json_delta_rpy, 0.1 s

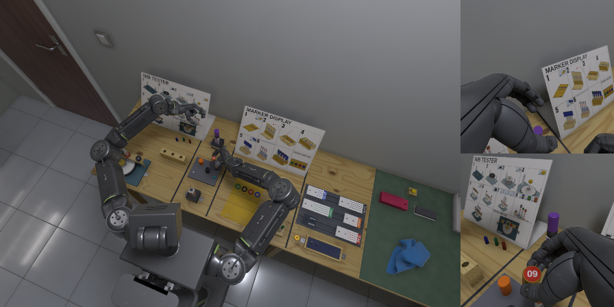R 534 55 166, -16 62 -77, 97 25 0, 19, tips 12 20 105, 20 51 105, 6 52 106, -8 35 49, -18 34 45. L 611 154 350, -17 -62 -77, -97 26 0, 41, tips 13 -13 105, 20 -66 106, 5 -66 105, -9 -34 55, -18 -32 50. Base. Camera 26 -223 1382, 41 16 -90, 35 -94 0

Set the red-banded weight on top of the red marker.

{"right": {"position": {"x": -0.1, "y": 0.4, "z": 0.0}, "grip": 0.04, "thumb": {"thumb_x": 0.3, "thumb_y": -1.7, "thumb_z": 0.8}, "middle": {"middle_x": 0.1, "middle_y": 1.1, "middle_z": 0.1}}, "left": {"position": {"x": -0.1, "y": 0.4, "z": 0.0}}, "base": {"forward": -8.6, "left": 28.9, "turn_left": 0.0}}
